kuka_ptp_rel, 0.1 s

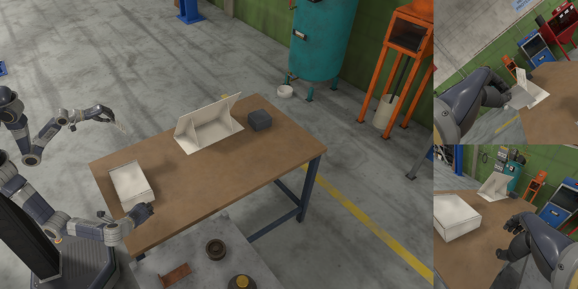R joints 45 41 -6 61 63 -96 -59, 532 -368 988, 8 43 -90, 80 50 31, 52, tips 15 13 124, 21 80 125, 4 81 125, -12 82 122, -27 81 110. L joints -13 -1 10 129 -3 -48 3, 507 184 1118, 68 0 -73, -73 0 -68, 0, tips 15 -41 124, 21 -52 125, 4 -53 125, -12 -49 121, -28 -49 110. Torso joints 672. Base. Camera 615 -1258 2186, 22 68 -69, 94 -34 -4

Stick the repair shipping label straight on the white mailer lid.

R: PTP_REL {A1 -1.83, A2 0.14, A3 -1.42, A4 0.46, A5 -0.59, A6 -0.03, A7 -1.40}
R: GRIP(33.5)
R: SET_thumb({thumb_x 0.0, thumb_y 3.4, thumb_z 0.0})
R: SET_index({index_x 0.0, index_y -4.4, index_z 0.0})
R: SET_middle({middle_x 0.0, middle_y -5.1, middle_z 0.0})
R: SET_ring({ring_x 0.0, ring_y -5.2, ring_z 0.0})
R: SET_little({little_x 0.4, little_y -5.5, little_z 0.8})
L: PTP_REL {A1 -2.00, A2 -2.02, A3 -4.01, A4 -2.28, A5 -12.32, A6 3.28, A7 11.32}
